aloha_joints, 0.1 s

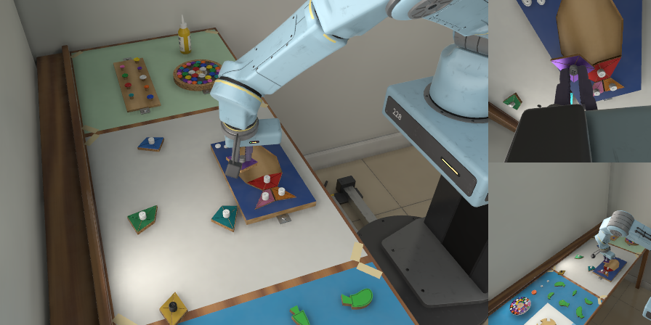R joints -30 58 -44 107 32 41 57, 548 -47 67, -6 -23 -97, -97 23 0, 12. Torso joints 538. Base. Camera 774 637 690, -24 -71 -67, -94 33 -1
[-0.520, 1.017, -0.772, 1.867, 0.550, 0.724, 0.993, 0.16, 0.538, 0.000, 0.000, 0.000]

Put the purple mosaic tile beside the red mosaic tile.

[-0.533, 1.034, -0.777, 1.880, 0.572, 0.740, 1.039, 0.13, 0.538, 0.000, 0.000, 0.000]
